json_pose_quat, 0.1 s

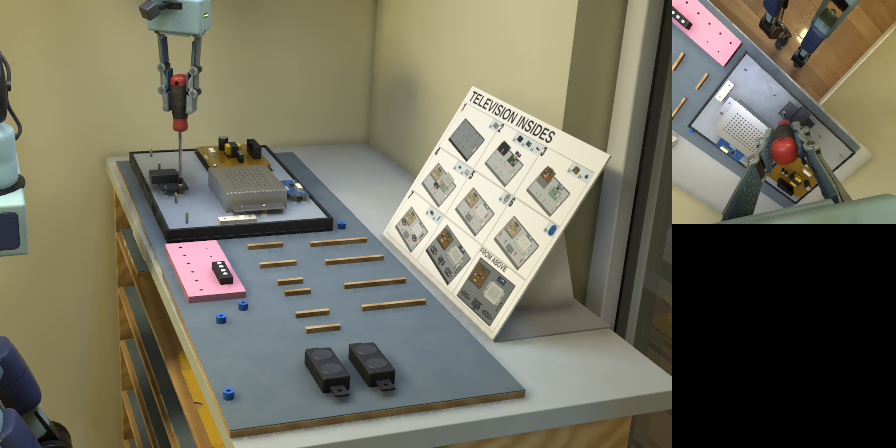R 382 215 210, 0 1 -100, -84 54 1, 30. Base. Camera 57 -1533 644, 32 88 -35, 95 -32 4
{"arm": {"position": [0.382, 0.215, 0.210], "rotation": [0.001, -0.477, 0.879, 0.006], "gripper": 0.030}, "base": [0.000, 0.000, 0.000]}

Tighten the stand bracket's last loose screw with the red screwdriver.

{"arm": {"position": [0.381, 0.216, 0.208], "rotation": [-0.002, -0.342, 0.940, 0.003], "gripper": 0.016}}
